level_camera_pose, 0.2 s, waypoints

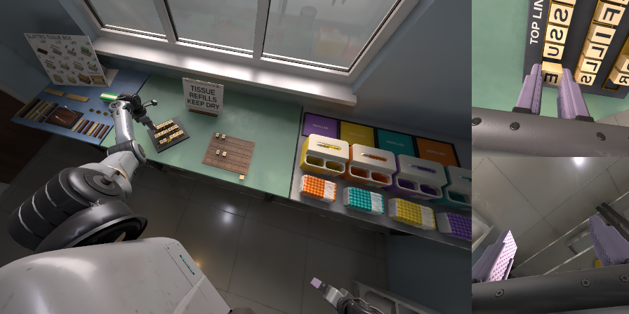R 346 765 -236, 0 100 0, -71 0 71, 94. L -504 785 554, 0 100 0, 54 0 -84, 23. Base. Head 45 66. Camera 1652, 0 91 41, 100 0 0
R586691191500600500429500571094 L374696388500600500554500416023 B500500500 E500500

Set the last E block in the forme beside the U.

R587691191500600500429500571094 L373698388500600500554500416000
